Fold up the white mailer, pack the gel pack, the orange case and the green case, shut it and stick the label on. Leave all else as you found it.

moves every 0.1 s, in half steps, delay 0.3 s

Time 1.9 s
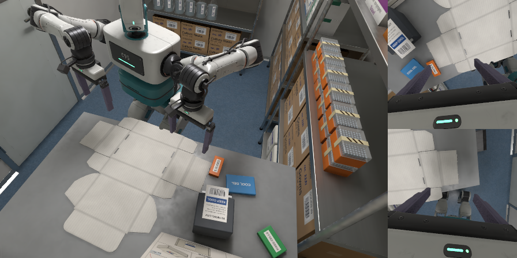C550 R417663418500600500419500559128e365609471 L507659370500600500419500559128e556605426

hold
B500500497
B499500491
B498500482
B497500472
L498500499 B497500462
B496500454
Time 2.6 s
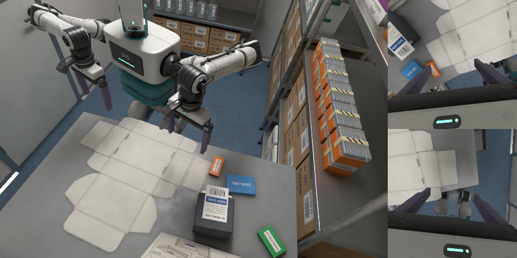C550 R415663419500600500420500561128e365609472 L505659369500600500420500560128e555605425

R497500501 L497500501 B495500447
B494500440
B494501434
L498500499 B494501429
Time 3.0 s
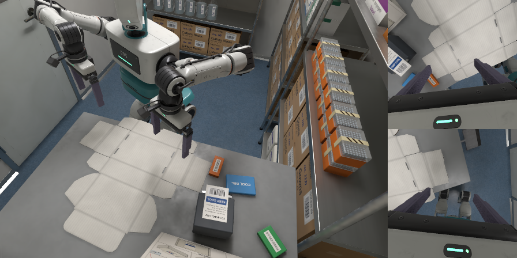C550 R407663426500600500428500570128e363609484 L489659366500600500428500570128e547605416

B493501425
B493500422
B493500420
B493500419
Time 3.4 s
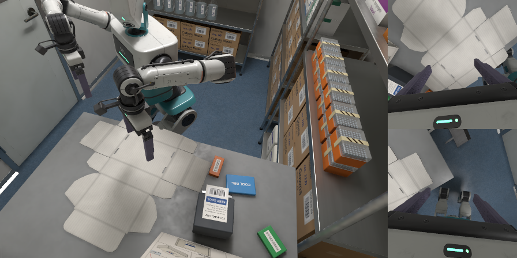C550 R395663438500600500442500581128e363609505 L466659364500600500442500581128e530604402

L500500500 B492501419
B492501421
B493501423
B494500427
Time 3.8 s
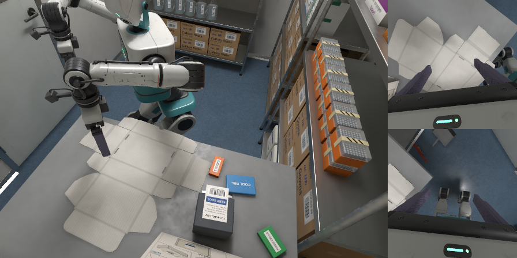C550 R383663460500600500466500594128e369609530 L431659370500600500466500594128e505604390

B494500432
B494500438
B495501444
L501500498 B496500452
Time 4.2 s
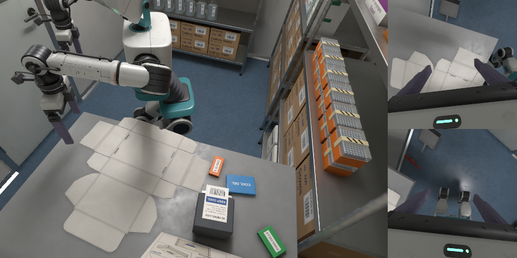C550 R377663480500600500488500599128e380609552 L403659382500600500488500599128e480604384

B496500460
B497500468
R501500498 L503500499 B498500477
B499500487
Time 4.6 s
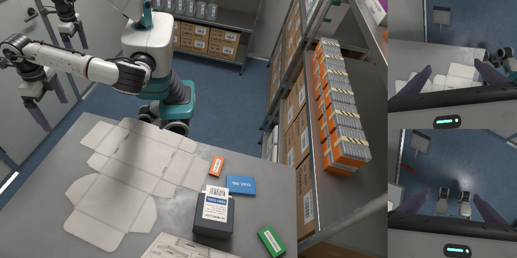C550 R376663495500600500505500600128e391609567 L386659394500600500504500600128e461604384

L501500498 B498500497
B491500508
B478500520
B465499532
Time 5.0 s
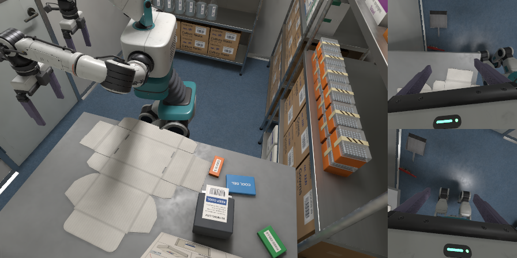C550 R377663501500600500511500599128e397609572 L381659399500600500510500599128e453605384

R505498496 L507498497 B454498542
B445498549
B440497554
B438497557
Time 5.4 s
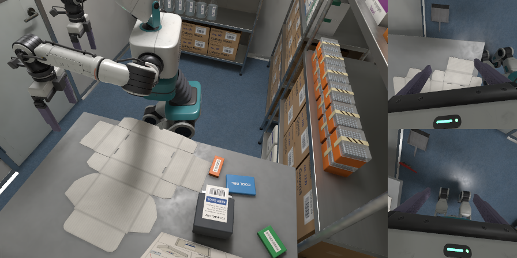C550 R385663495500600500505500600128e402609567 L395659393500600500505500600128e468605383

B439497556
B444497551
B451497545
B461498536
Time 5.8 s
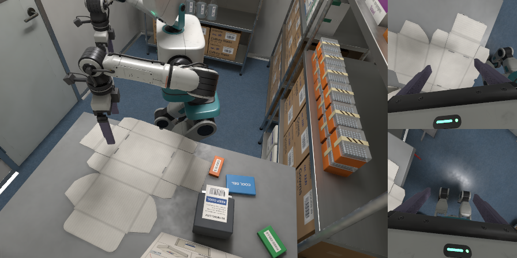C550 R418663479500600500487500599128e419609554 L446659381500600500487500599128e514605384

B473499525
B487500513
R496502502 L494502501 B498500506
B504500509
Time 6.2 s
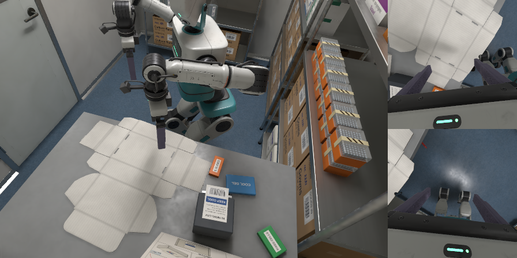C550 R441663473500600500475500597128e435609546 L480658378499600500475500597128e553605390

B506500520
B507501531
B509501541
R499500497 L501500498 B512501550
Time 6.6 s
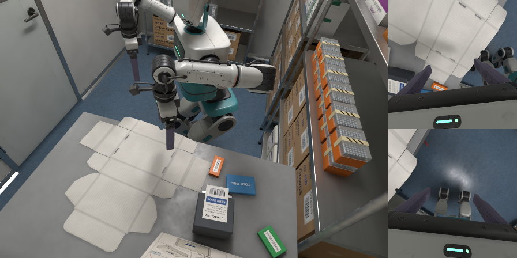C550 R444663470500600500471500596128e436609545 L487659378500600500471500596128e560605392

B514500558
R501500498 L501500498 B515501564
L503500499 B516501570
B517501574
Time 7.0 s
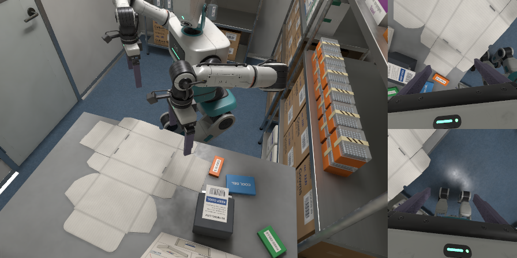C550 R446663457500600500459500591128e429609532 L502659371500600500459500591128e570605395

B518501577
B519502579
B519502580
B519501579
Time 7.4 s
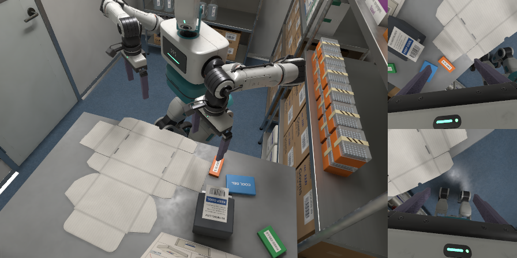C550 R454663438500600500440500580128e421609508 L526659366500600500440500580128e587605404

B518501577
B517501573
B516501567
B515501561
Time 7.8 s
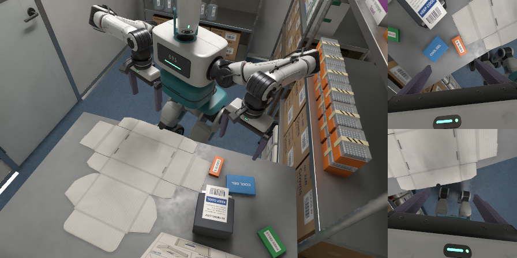C550 R466663419500600500423500563128e417609479 L554659367500600500422500563128e603605418

B513501554
B511501546
B508500537
L498500499 B506500527
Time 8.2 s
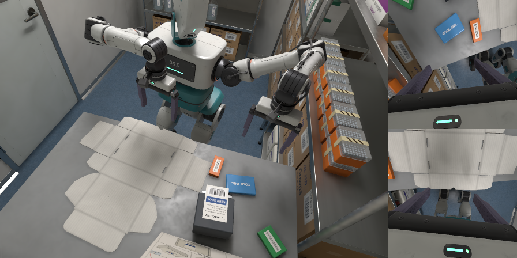C550 R479663406500600500412500547128e420609454 L576659372500600500411500546128e615605433

B504500516
R497500501 L497498498 B502500507
hold
hold
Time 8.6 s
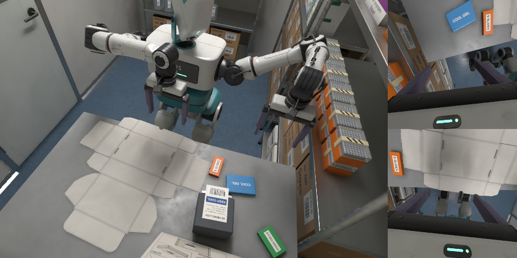C550 R487663401500600500407500538128e424609440 L586659377500600500407500537128e620605442

hold
hold
R500496500 L500496500
R500486500e500486500 L500486500e500486500
R500474500e500472500 L500474500e500472500
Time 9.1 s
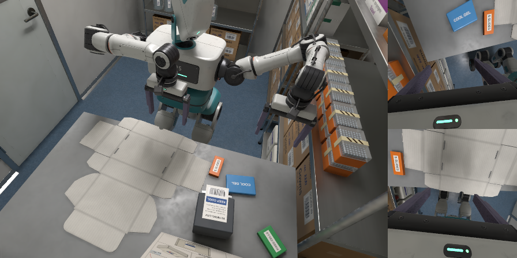C550 R487663400500600500407500537128e424609439 L587659377500600500407500537128e620605443

R500462500e500462500 L500462500e500462500
R500450500e502456501 L500452500e498456499
R500446500e502454501 L500446500e497454501
R500454500e502456501 L500454500e498456499
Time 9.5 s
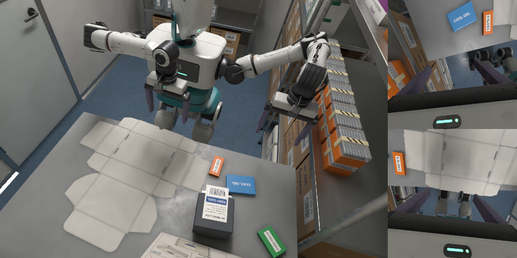C550 R487660400500600500407500537128e424606439 L587655377500600500407500537128e620602443

R500460500e500458500 L500460500e500460500
R500462500e500460500 L500462500e500460500
R500462500e500462500 L500462500e500460500
R500462500e500462500 L500462500e500462500
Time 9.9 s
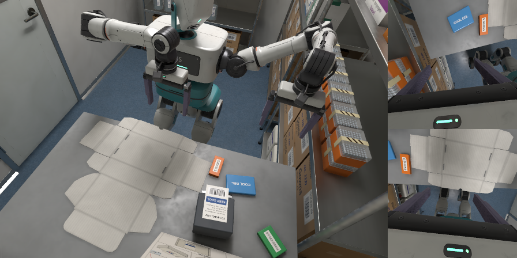C550 R487649400500600500407500537128e424596439 L587644377500600500407500537128e619592443

R500462500e500462500 L500464500e501462498
R500460500e500460500 L500460500e500460500
R500460500e500460500 L500460500e500460500
R500462500e498462499 L500462500e500462500
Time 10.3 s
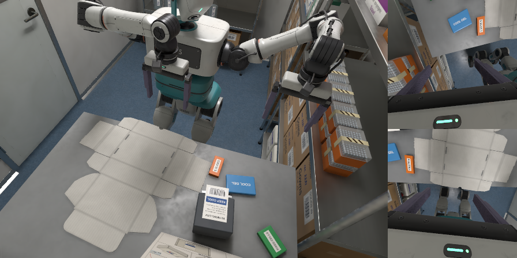C550 R487641400500600500407500537128e424587439 L587636377500600500407500537128e619583443

R500472500e497464498 L500472500e503466499
R500484500e497474498 L500484500e504476501
hold
hold
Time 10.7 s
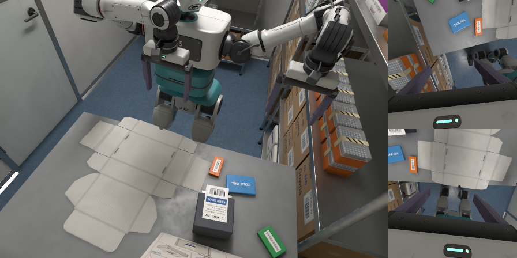C550 R487632400500600500407500537128e424579439 L587627377500600500407500537128e619575443

hold
hold
hold
R467496509508522467460 L461516486500502500477
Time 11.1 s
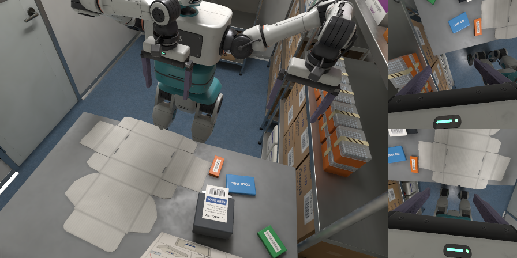C550 R487630400500600500407500537128e424576439 L587626377500600500407500537128e620572443

R433492518515546435460 L421534474500504500460
R416486521518556423460 L400538469501504498460
R429480527517558427500 L405538470500504500460
R447472529519556436460 L412540470499504502460
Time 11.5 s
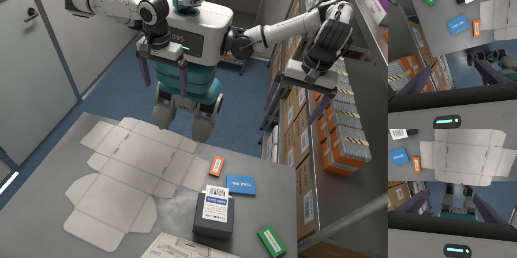C550 R483630402516599502413513547128e417578440 L582628375499600500407499537128e619571441

R454468525520554438460e405568617 L410540469499504502460
R454462518520554441460e427556620 L406540468499504502460e450496435
R457456514521552444460e447548616 L406540468499504502460e460518427
R466450508521548447460 L409540468498504503460e459530424
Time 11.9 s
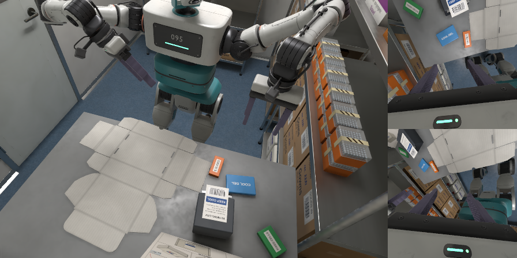C550 R470626407560580497450540577088e382596461 L563636369501600501408500540088e608565428

R468444500521546447460 L409540468498504503460e455532427
R468440493523544448460 L409540468499504502460e450538428
R468438486523542448460 L407538467499504502460e443540431
R468434479521538447477 L409540468499504502472e432528443
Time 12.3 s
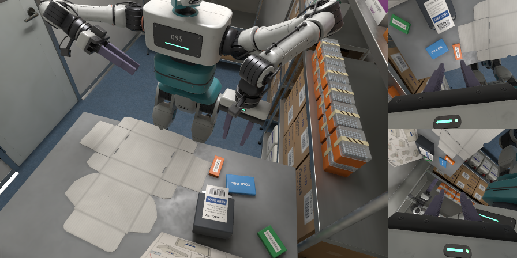C550 R460615410585546475508535593048e370607486 L541646362501600501410500543048e597566413

R467432473520534448500 L410538469499504502500e426522453
R470436470519528453500 L416534470e432530457
R472442469516524458500 L424532473497502501500e448562451
R479456474512518467500 L442526478e471576457
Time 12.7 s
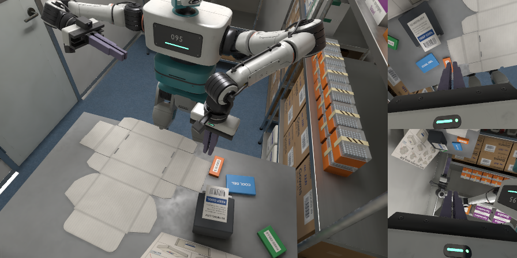C550 R453601406587517453546508588000e368611503 L521654355501600501411500546006e583573398

R490478486507508483500 L472514488499500502500e490548476
hold
hold
hold
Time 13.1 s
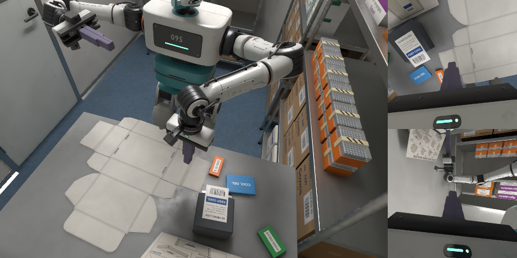C550 R448590400581500441558484580000e368612507 L506661350501600501412500547000e571585388

hold
hold
R483468482511510473500
R465436462522520445500
R449432454529522435500
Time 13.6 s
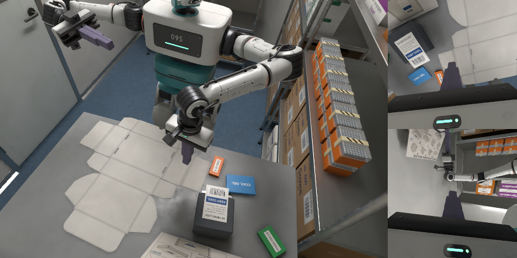C550 R448590400581500441558484580000e368612507 L506661350500600500412500547000e571587387

R442440454529520435500
R432452454529522435500
R426464455529522435500
R422478455530520433500
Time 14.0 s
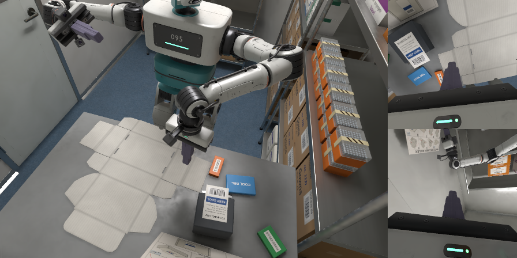C550 R441580394571484431557454569000e368613507 L506661350500600500412500547000e571587387

R419492455532520435500
R418506457533520436500
R419518463533520436500
R421532464533522436500
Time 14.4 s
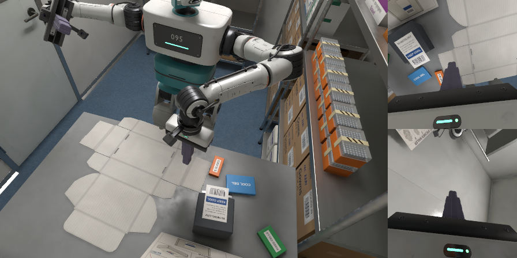C550 R425572384548472417533418547000e368613507 L506661350500600500412500547000e571587387

R424546466535522437500
R431558470534520438500
R435570475536522440500
R441582480538522439500
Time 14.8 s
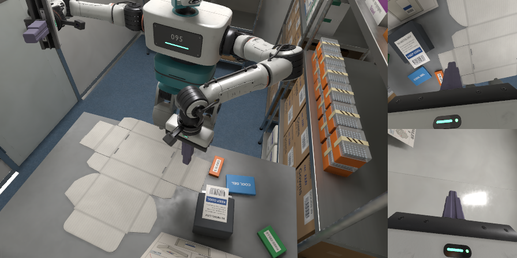C550 R407575375521478405493403521000e368612507 L506661350500600500412500547000e571587387

R451588484538522439500
R462598489539524442500
R472604496542524444500
R483608503543524447500
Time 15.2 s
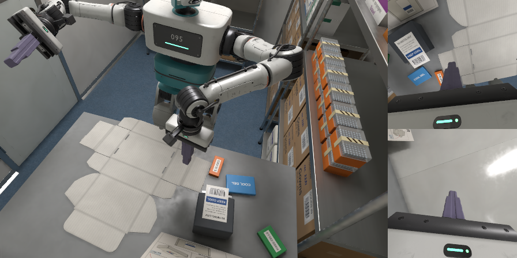C550 R393590370500500400450413500000e368611505 L506661350500600500412500547000e571587387

R493610507544524448500
R507612512548524450500e503490459
R515610517548526453500e506490451
R527602525551526457500e509492443
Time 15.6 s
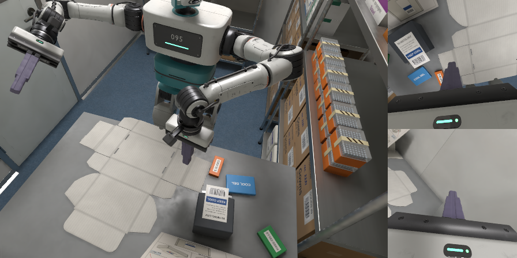C550 R387613369489532406417444491000e368611499 L506661350500600500412500547000e571587387

R536598529553526461500e511490440
R545590533556526467500
R552582537558526471500
R560570540559524477500
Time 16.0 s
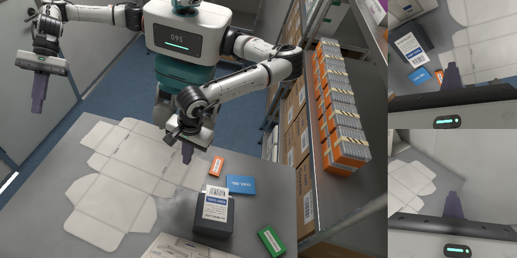C550 R390637373491567426402481495000e369610490 L506661350500600500412500547000e571587387

R565558543560524482500
R568542543560526490500
R565526539555524496500
R542510523536514500500
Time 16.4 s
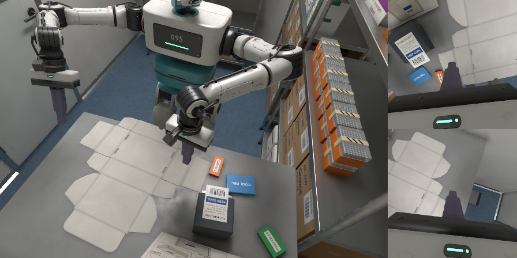C550 R401654380498593462401503511000e373608473 L506661350500600500412500547000e571587387

hold
hold
hold
R501500498
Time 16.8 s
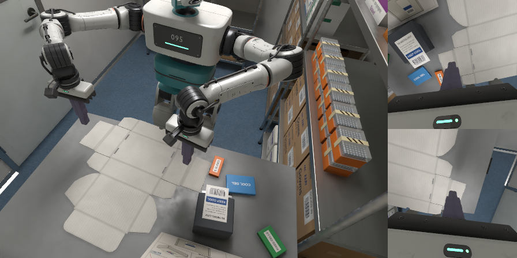C550 R414661388499600500404500528000e384606456 L506661350500600500412500547000e571587387

hold
hold
R501502498e501496498
Re501496498
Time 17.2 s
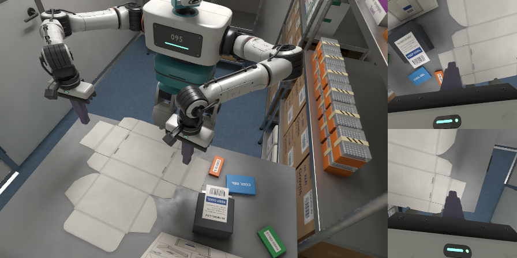C550 R414661388500600500404500528000e384606456 L506661350500600500412500547000e571587387

hold
hold
hold
L500470500e502496504
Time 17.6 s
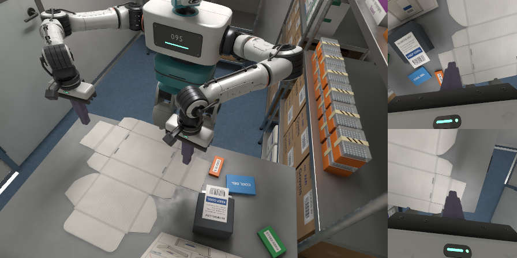C550 R414661388500600500404500528000e384605455 L506660350500600500412500547000e571587387

L500440500e499492504
L500428500e501496503
L500436500e498504499
L500462500e499506497
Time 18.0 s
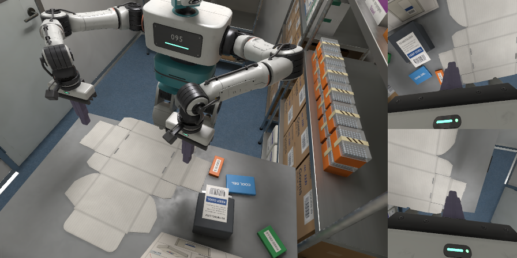C550 R414661388500600500404500528000e384606455 L506656350500600500412500547000e571586387

hold
L500500500
hold
hold
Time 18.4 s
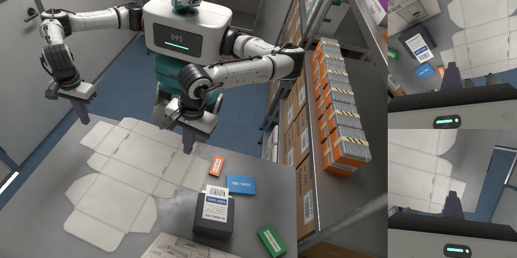C550 R414661388500600500404500528000e384606455 L506645350500600500412500547000e571586387

L503498499
L507496497
L512492496497498501500
L519490496497494501500
L526486493497494501500e518484512
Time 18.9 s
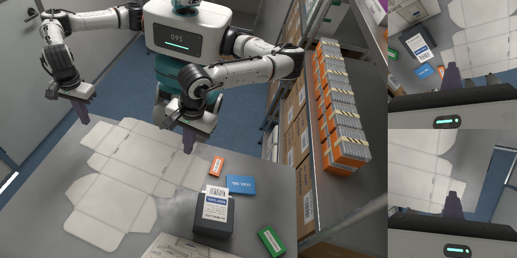C550 R414661388500600500404500528000e384605455 L507645350500600500412500547000e571586387

L533482493497494501500e522480514
L539478492497492501500e528480516
L546478492497490501500e533482519
L551476496499490502500e538482523
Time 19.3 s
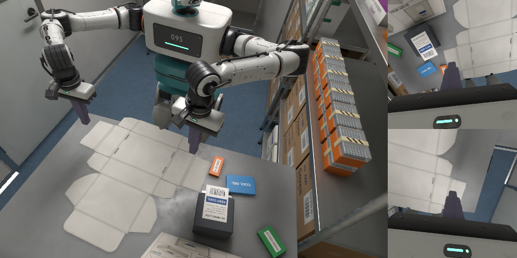C550 R414661388500600500404500528000e384606455 L511643349500600498410501544000e574585389

L554474498498488503500e543482526
L560472500498486503500e547480531
L563474503498486506500e550484533
L564474505500486507500e554488538
